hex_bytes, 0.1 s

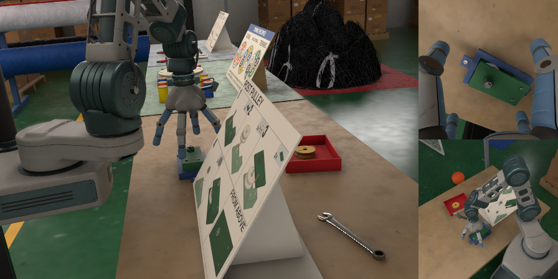R -85 398 1079, 0 100 0, -18 0 -98, 160, tips 0 -91 158, 95 0 157, 0 89 159, -95 0 157. Base. Camera 471, -3 35 94, 100 8 0

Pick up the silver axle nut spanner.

800800800800800800000800800800800800800800800800800800800800800800
